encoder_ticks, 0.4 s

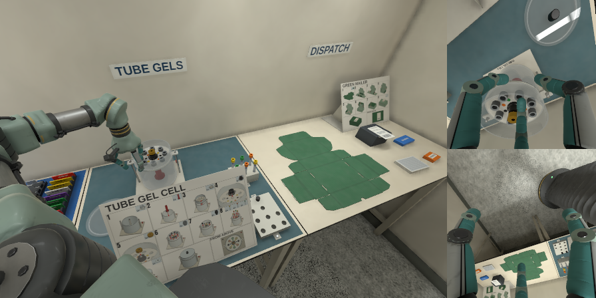R joints 5 115 19 106 -106 132 65, 308 -460 1345, 0 0 -100, 0 100 0, 142, tips 0 -82 147, 71 41 147, -71 41 147. L joints 99 92 -108 93 -121 97 114, 338 609 1042, 0 1 -100, -79 61 0, 50, tips 0 33 146, 29 -17 146, -29 -17 146. Torso joints 505. Base. Head 33 40. Camera 95 47 1549, 64 41 -65, 54 -84 0
2110,3359,2268,3255,838,3554,2788,142,0,-82,147,71,41,147,-71,41,147,3173,3089,822,3102,676,3155,3347,50,0,33,146,29,-17,146,-29,-17,146,505,0,0,2048,2421,2505

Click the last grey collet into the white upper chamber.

2110,3359,2268,3255,838,3554,2787,142,0,-82,147,71,41,147,-71,41,147,3179,3090,832,3103,667,3177,3337,38,0,27,145,21,-13,144,-21,-12,144,505,0,0,2048,2420,2505
